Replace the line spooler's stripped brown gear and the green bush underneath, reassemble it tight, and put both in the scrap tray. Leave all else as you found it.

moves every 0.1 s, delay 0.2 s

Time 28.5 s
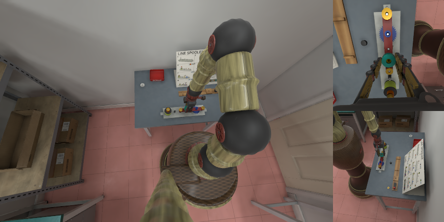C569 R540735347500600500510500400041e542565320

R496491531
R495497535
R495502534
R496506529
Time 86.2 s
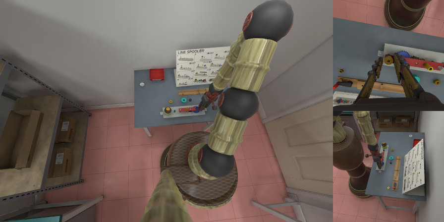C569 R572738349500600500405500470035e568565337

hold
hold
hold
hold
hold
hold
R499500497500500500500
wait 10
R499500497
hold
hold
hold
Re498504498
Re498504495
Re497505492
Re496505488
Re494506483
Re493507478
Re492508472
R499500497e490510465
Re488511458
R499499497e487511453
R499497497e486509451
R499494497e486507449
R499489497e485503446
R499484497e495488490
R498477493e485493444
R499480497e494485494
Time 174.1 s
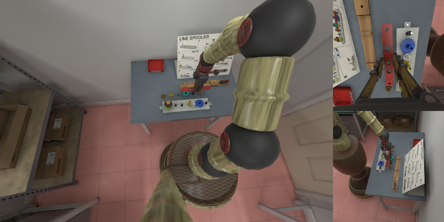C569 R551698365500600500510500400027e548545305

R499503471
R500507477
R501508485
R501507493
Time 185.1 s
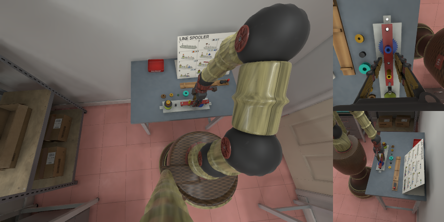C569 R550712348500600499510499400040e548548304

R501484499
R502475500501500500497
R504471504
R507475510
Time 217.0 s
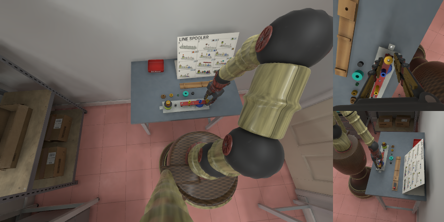C569 R572710350500600499554499416035e559548302

R500499499500543500500
R500499499500552500500
R500499499500553500500
R500499499501553500490
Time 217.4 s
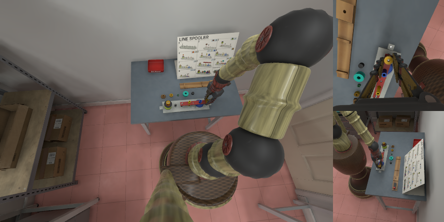C569 R572710350500600499533499406026e559548302

R500499499501553501500
R500499499500553501500
R500499499500553500500
R500499499500553500500
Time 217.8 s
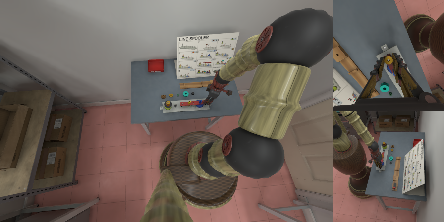C569 R572710350500600500456500410026e559548302

R500499499500554501500
R500499499500554501500
R499499499500553501500
R499499499500553501500
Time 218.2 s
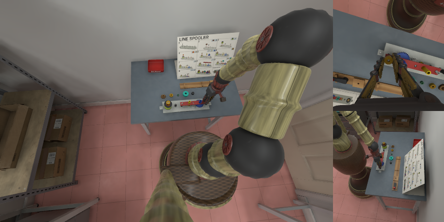C569 R572710350500600500405500469025e559548302

R499499499500553501500
R499499499500554501500
R499499499500550501500
R499499499501531501500
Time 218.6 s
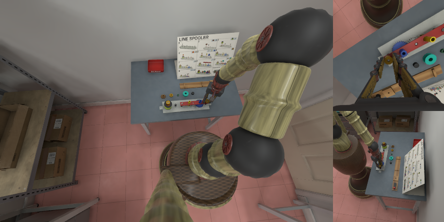C569 R572710350500600500411500546025e559548302

R499499499501511500500
hold
R499499499500500501500
hold
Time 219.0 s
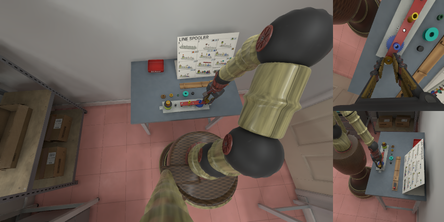C569 R572710350501600500443500582025e559548302

hold
R499499499500513500500
R499499499500527500500
R499499499500532500500
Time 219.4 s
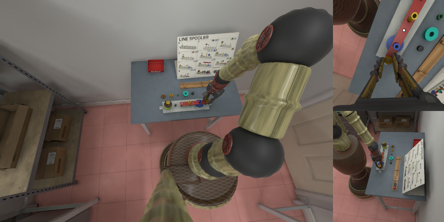C569 R572710350500600500443500582025e559548302

R499499499500532500500
R499499499500532501500
R500499499500532501500
R500499499500532500500
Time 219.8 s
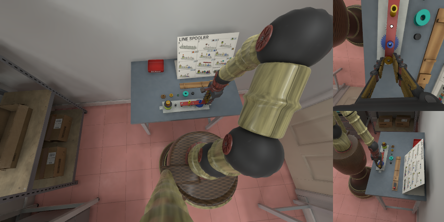C569 R572710350501600500483500599025e559548302

R499498499500531500500
R499498499500524500500
R500499499500496500500
hold
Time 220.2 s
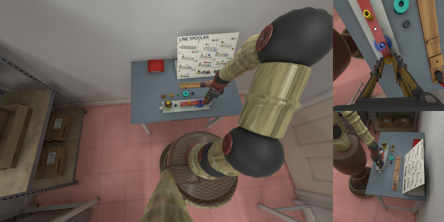C569 R572710350500600500530500595025e559548302

hold
hold
hold
R500499499500506500500
R500499499500513500500
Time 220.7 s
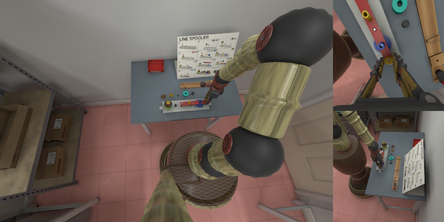C569 R572710350500600500527500596025e559548302

R500499499500516501500
R500499499500514500500
R500499499500509500500
R500499499500504500510
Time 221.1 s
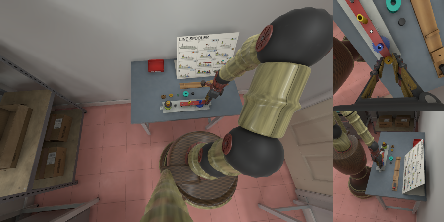C569 R572710350500600500540500592025e559548302

R501499499501502500509
hold
hold
R501498499500501500500
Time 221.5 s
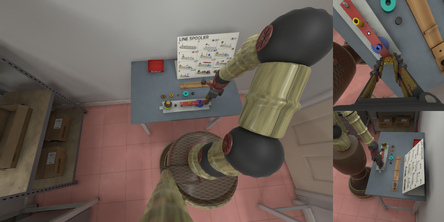C569 R572710350500600500547500589025e559548302

hold
R500497499
R500492499
R499485500500499500503
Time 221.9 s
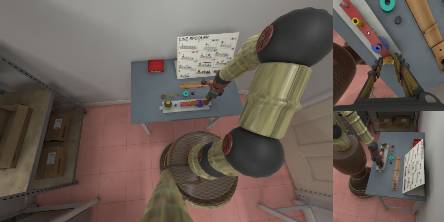C569 R572710350500600500548500588035e559548302

R495478501500491500500
R489475501500482500500
R481480504500474500500
R473489507500467500500
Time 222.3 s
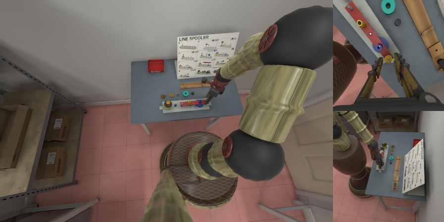C569 R571704350500600500543500590035e557545298

R467496509499458500500
R463498510499451500500
R462499509500447501500
R463499508500446501500
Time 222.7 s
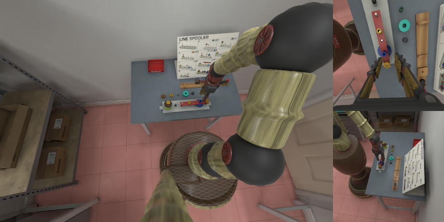C569 R560699353501600500495500600038e552543296

R465499508500445501500
R466499509500444501500
R467499509500444501500
R467499509500445501500
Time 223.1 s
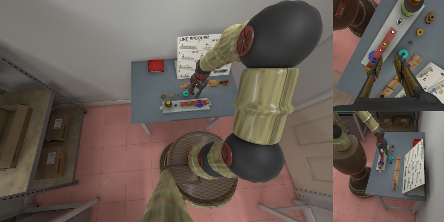C569 R545699357501600500425501566038e545544298

R467499509500445501500
R466499508500445501500
R466499508500445501500
R467500508500446501500
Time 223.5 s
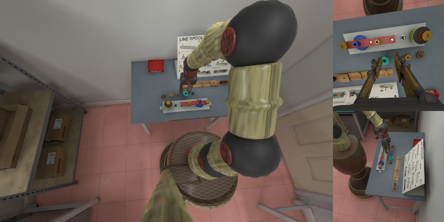C569 R530699362501600499401501488038e539545301

R469502509501451501500
R472506507500456501500
R480515504500459501500
R489524502500462501500
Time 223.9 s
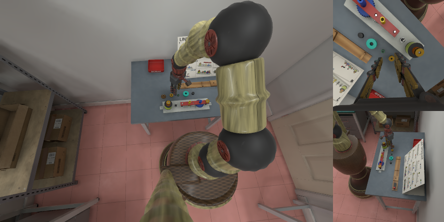C569 R516700366501600500439500421038e532547304

R496527500501468501500
R500524500501474501500
R501517499501481501500
R501510499501489501500
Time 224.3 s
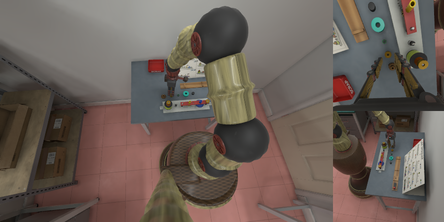C569 R510709367501600499490499400038e527554311

R501504498500495500500
hold
hold
R502501500
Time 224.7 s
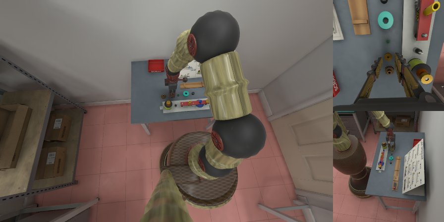C569 R509715367500600500510500401038e526557314

R503505501
R503509501
R502511500
R502509499
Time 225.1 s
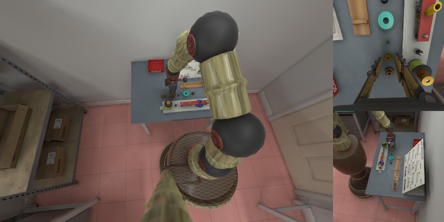C569 R510717368500600499510499401038e526558315

R501505499
hold
hold
R501498499501500500481
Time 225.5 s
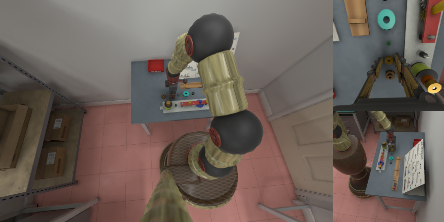C569 R510721368500600499510499401038e526561317

hold
hold
hold
hold
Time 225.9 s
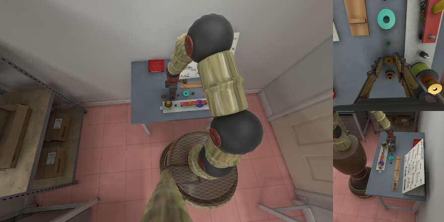C569 R510721368500600500510500401038e525561317

hold
hold
hold
hold
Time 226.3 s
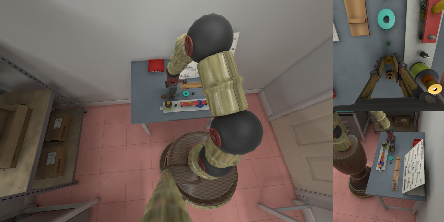C569 R510721368500600500510500401026e525561317

R501498499500500500490
hold
hold
hold
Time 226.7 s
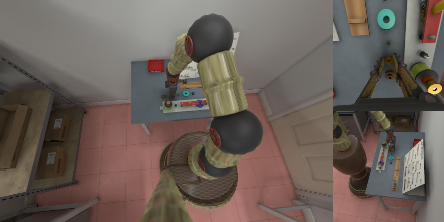C569 R510721368501600500510500401026e525561317

hold
hold
R501493499
R501486499
R501475499
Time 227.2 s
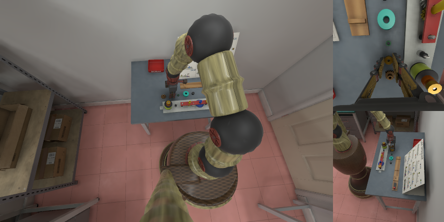C569 R510721368501600500510500401025e525561317

R501467499
R501464499
R502466498
R506470494
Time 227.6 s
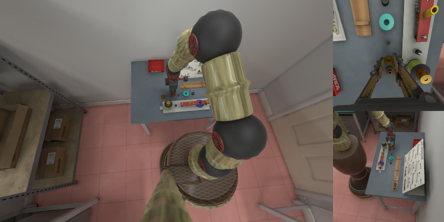C569 R510712368500600501510501401025e527555312

R511475488
R517485481
R520493477
R524498472
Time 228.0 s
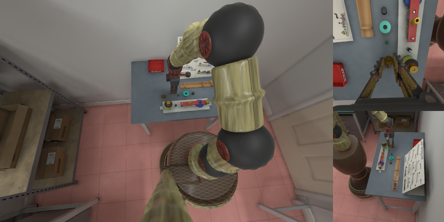C569 R513700365500600501510500401025e531547303

R525499470499500500500
R524501473
R521504477
R515510483
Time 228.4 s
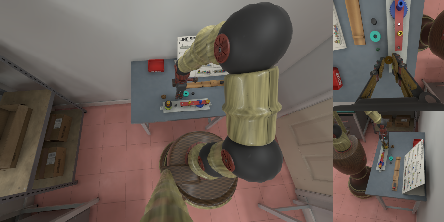C569 R522698354500600500510500401025e536543295

R509514489
R505513494
R503509497
hold
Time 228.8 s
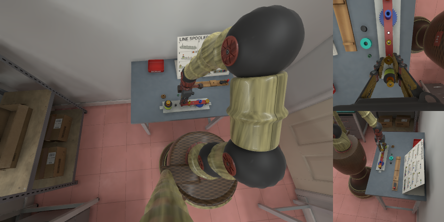C569 R528703347500600500510500401025e538543295

R501499499
hold
hold
hold
